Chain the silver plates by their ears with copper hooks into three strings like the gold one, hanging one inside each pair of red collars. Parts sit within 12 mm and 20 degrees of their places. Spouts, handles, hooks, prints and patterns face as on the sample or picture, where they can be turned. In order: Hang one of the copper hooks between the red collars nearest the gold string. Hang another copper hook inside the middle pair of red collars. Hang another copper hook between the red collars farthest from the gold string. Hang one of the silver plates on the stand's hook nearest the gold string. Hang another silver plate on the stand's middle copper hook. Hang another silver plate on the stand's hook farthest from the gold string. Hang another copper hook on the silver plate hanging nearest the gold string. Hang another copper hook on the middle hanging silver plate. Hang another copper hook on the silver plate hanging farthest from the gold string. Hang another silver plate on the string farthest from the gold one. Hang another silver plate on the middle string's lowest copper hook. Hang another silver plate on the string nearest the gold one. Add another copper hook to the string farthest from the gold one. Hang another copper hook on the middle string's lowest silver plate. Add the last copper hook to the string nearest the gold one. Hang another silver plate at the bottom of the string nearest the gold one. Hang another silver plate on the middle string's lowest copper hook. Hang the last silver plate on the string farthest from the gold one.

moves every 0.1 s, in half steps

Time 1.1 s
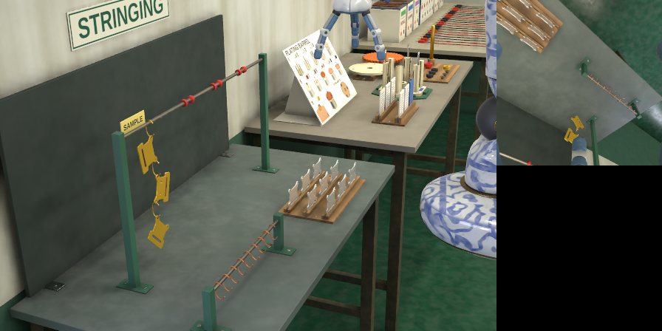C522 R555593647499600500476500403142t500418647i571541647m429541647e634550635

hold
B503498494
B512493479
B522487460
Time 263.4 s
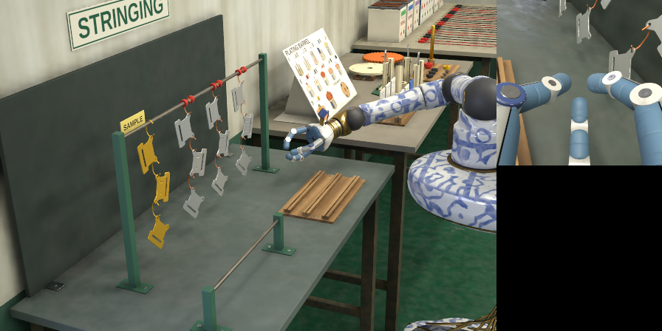C522 R523686726419518444446518582018t500483647i515509646m485509647e651651755

hold
hold
hold
hold
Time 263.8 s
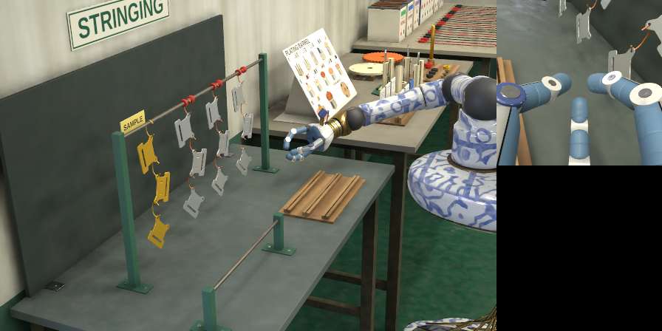C522 R523686726419518444446518582018t500483647i515509646m485509647e651651755

hold
hold
hold
hold
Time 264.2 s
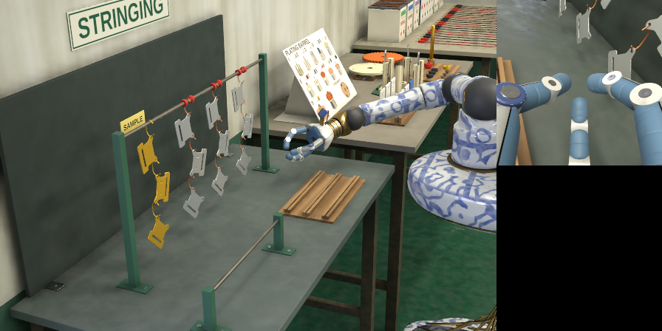C522 R523686726419518444446518582018t500483647i515509646m485509647e651651755

hold
hold
hold
hold
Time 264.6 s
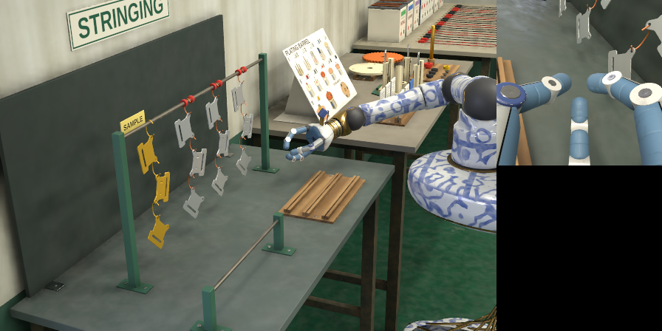C522 R523686726419518444446518582018t500483647i515509646m485509647e651651755

done
